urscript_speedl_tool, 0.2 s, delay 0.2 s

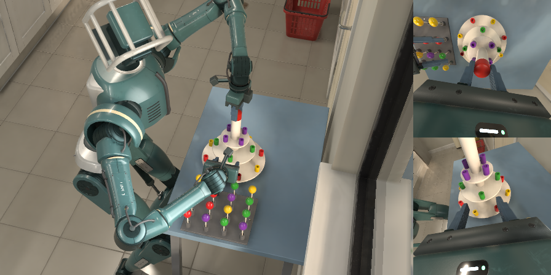R 95 1435 1258, 24 51 83, 96 -1 -28, 61. L 128 1328 1388, 0 100 0, 43 0 90, 32. Base. Camera 1577, 1 72 69, 100 -2 0

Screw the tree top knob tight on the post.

speedl(in_tool([0.000, 0.000, 0.000, 0.00, 0.00, 0.00]), a=5) # right
rq_move(113) # right
speedl(in_tool([0.001, 0.002, 0.000, -0.01, 0.01, 2.01]), a=5) # left
rq_move(201) # left
set_base([0.000, 0.000, 0.00])
